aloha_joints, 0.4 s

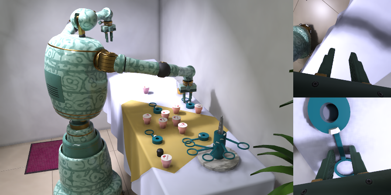R joints 84 37 -96 46 -112 83 -68, 614 -388 12, 0 0 -100, -80 59 0, 30. L joints 117 45 -97 62 142 -125 146, 595 382 306, 0 -1 -100, 100 -9 0, 30. Torso joints 274. Base. Camera -912 -1514 928, 64 64 -43, 70 -72 -2
[2.044, 0.780, -1.688, 1.081, 2.481, -2.173, 2.546, 0.27, 1.473, 0.639, -1.670, 0.797, -1.961, 1.452, -1.188, 0.27, 0.274, 0.000, 0.000, 0.000]

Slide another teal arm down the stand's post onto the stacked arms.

[2.044, 0.778, -1.689, 1.079, 2.482, -2.174, 2.546, 0.27, 1.471, 0.639, -1.670, 0.795, -1.960, 1.450, -1.193, 0.00, 0.273, 0.000, 0.000, 0.000]
